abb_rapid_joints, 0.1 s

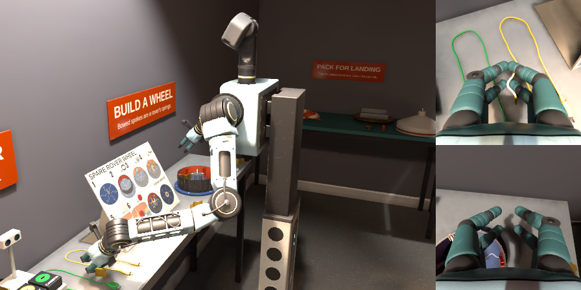R joints 19 81 -50 131 18 -61 154, 455 -338 166, 65 -17 -74, 0 -97 23, 20, tips 19 -18 131, 19 18 131, -19 18 131, -19 -18 131. L joints -23 26 36 89 72 -63 24, 381 493 40, 63 -25 -74, -37 -93 0, 0, tips 19 6 131, 19 -7 132, -19 -9 131, -19 8 132. Torso joints 796. Base. Camera -326 1339 762, 32 -90 -30, -94 -34 2
T_ROB_R: MoveAbsJ [19.1,81.4,-50.3,130.9,18.3,-60.8,153.6], vmax, fine, tool0;
T_ROB_R: g_MoveTo 19.8;
T_ROB_R: Set_thumb [18.6,-18.1,130.7];
T_ROB_R: Set_index [18.6,17.9,130.7];
T_ROB_R: Set_middle [-18.6,17.8,131.2];
T_ROB_R: Set_ring [-18.6,-17.6,130.7];
T_ROB_L: MoveAbsJ [-22.9,25.9,36.2,88.7,71.9,-62.5,24.2], vmax, fine, tool0;
T_ROB_L: g_MoveTo 0.0;
T_ROB_L: Set_thumb [18.6,5.9,131.1];
T_ROB_L: Set_index [18.6,-6.8,131.6];
T_ROB_L: Set_middle [-18.6,-9.2,131.5];
T_ROB_L: Set_ring [-18.6,8.3,131.6];
Set_torso [796.4];
Set_base [0.0,0.0,0.0];

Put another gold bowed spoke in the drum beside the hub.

T_ROB_R: Set_thumb [19.1,-17.9,130.2];
T_ROB_R: Set_index [18.6,18.7,130.9];
T_ROB_R: Set_middle [-18.6,18.2,131.3];
T_ROB_L: MoveAbsJ [-23.0,26.0,36.3,89.0,71.9,-62.6,24.4], vmax, fine, tool0;
T_ROB_L: Set_thumb [18.6,-2.1,126.1];
T_ROB_L: Set_index [18.6,8.2,122.6];
T_ROB_L: Set_middle [-18.6,8.8,122.5];
T_ROB_L: Set_ring [-18.6,-9.7,122.6];
Set_base [0.0,0.2,0.0];
